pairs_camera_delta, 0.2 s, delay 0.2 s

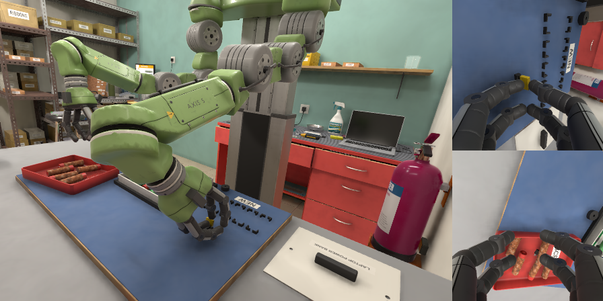R -442 -45 732, 10 98 15, 97 -6 -23, 32, tips 19 -24 146, 18 24 147, -18 24 146, -18 -24 146. L -23 143 465, 43 64 64, 55 -75 37, 4, tips 18 8 147, 18 -12 146, -18 -8 146, -18 7 146. Base. Camera 314, 9 -96 -28

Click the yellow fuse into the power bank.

R: position x=+0 y=+0 z=+0 grip=-1 index index_x=+0 index_y=+0 index_z=+0 middle middle_x=+0 middle_y=+0 middle_z=+0 ring ring_x=+0 ring_y=+0 ring_z=+0 | L: position x=+0 y=+0 z=+0 grip=+16 thumb thumb_x=+0 thumb_y=+10 thumb_z=+0 index index_x=+0 index_y=-9 index_z=+0 middle middle_x=+0 middle_y=-8 middle_z=+0 ring ring_x=+0 ring_y=+10 ring_z=+0 | base forward=+0 left=+0 turn_left=+0.0
